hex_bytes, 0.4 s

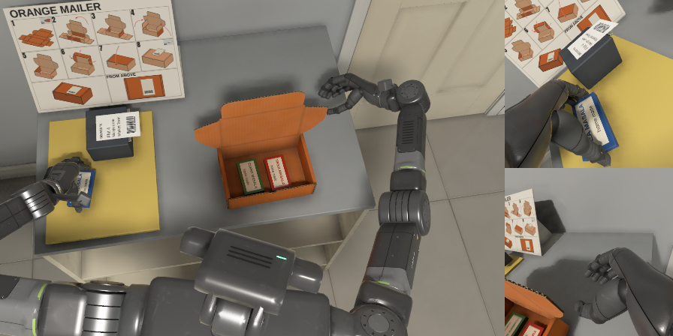R 226 1110 702, -76 62 -21, -27 0 96, 41, tips 15 19 124, 21 75 125, 4 76 125, -13 76 122, -28 78 109. L -412 1199 488, 9 100 4, -3 5 -100, 96, tips 15 10 124, 21 -104 125, 4 -103 125, -12 -103 121, -28 -100 105. Base. Camera 2048, 2 91 42, 100 -2 0

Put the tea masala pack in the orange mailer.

8027FC80080080080092380080080080080080080080080080080080080080080083A8667F87ED80B876214800800800800800800800800800800800800800800800800800800
